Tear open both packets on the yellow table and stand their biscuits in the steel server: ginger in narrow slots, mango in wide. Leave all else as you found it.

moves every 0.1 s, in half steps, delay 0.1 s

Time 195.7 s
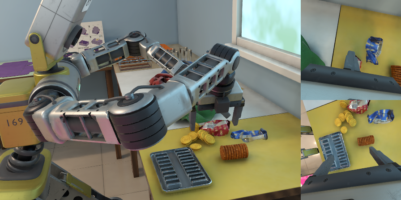C520 R536589446496594534599500512109e490550375 L561610506566575505506501400000e483548558

hold
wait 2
L497496499498498504540
L493492500500498510540
L484486499498496518540
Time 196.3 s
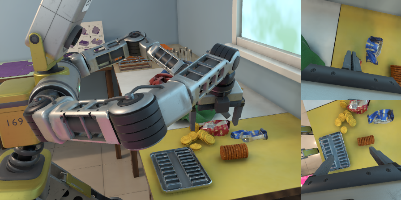C520 R536589446496594534599500512109e490550375 L561609505565576505507500400019e483548558

L477486494497494527540e499482488
L469492487497494531540
L463502482498494533521
L465516481498496528500
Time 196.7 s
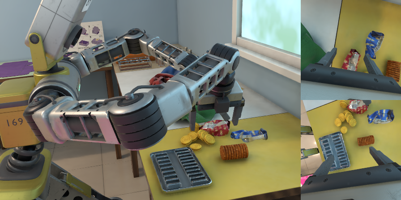C520 R536589446496594534599500512109e490549375 L555607504549587505511500401094e483545556

L471524483498496521500
L483532490499498513500
L492536496
L498538501
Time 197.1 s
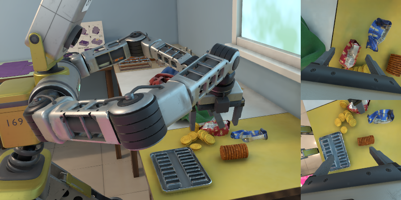C520 R536589446496594534599500512109e490549375 L550612501536593505513501401094e484547552

L500536500
L502528499
L500516500
L500506500
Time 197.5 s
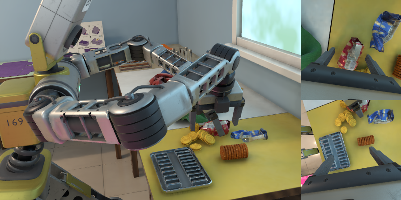C520 R536589446496594534599500512109e490550375 L550619501536593505513501401094e485551552

hold
hold
L500500500500500500495
hold
L500500500500500500495
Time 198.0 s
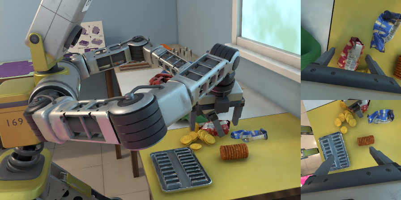C520 R536589446496594534599500512109e490550375 L550619501536593505513501401089e485552552

hold
L500500500500500500495
hold
L500500500500500500495
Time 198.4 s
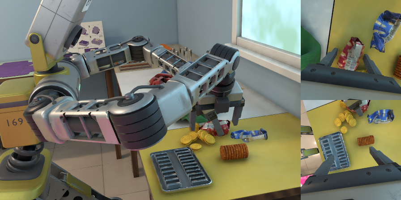C520 R536589446496594534599500512109e490550375 L550619501536593505513501401079e485552552

hold
L500500500500500500495
hold
L500500500500500500495
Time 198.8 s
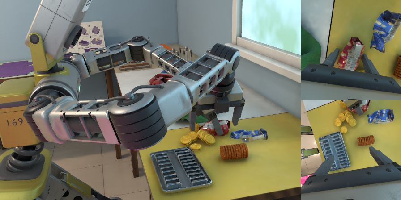C520 R536589446496594534599500512109e490550375 L550619501536593505513501401069e485552552

hold
L500500500500500500496
hold
hold
